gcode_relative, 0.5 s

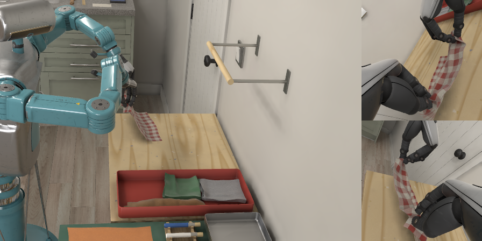R 491 45 150, 0 0 -100, 67 75 0, 0, tips 17 42 122, 22 56 124, 5 56 124. L 489 203 152, 0 0 -100, -87 50 0, 0, tips 14 -38 125, 20 -50 125, 5 -50 126. Base. Camera 376 -1736 1019, 16 87 -46, 99 -15 8

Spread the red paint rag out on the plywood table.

T1 G91 G1 X3.4 Y-23.3 Z53.9 A0.0 B0.2 C-0.3 S0.0
T2 G91 G1 X4.2 Y-9.4 Z54.9 A0.0 B-0.2 C-2.0 S0.0
